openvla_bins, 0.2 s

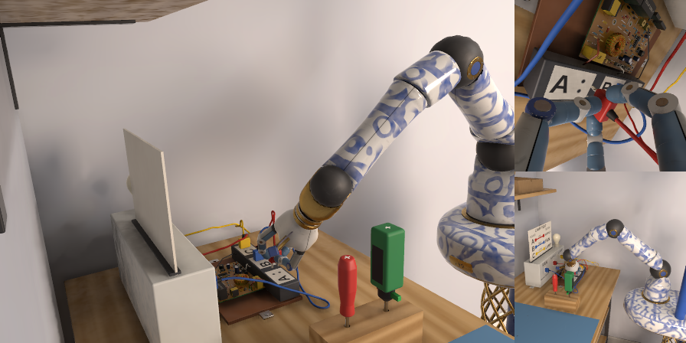R 42 182 964, -36 62 70, -33 -78 53, 14, tips 0 -7 140, 19 5 144, -19 3 144. Base. Camera 520, -6 -96 -26

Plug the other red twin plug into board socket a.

129 133 129 130 126 127 0 128 128 128 128 128 127 128 128 128 128 128 128
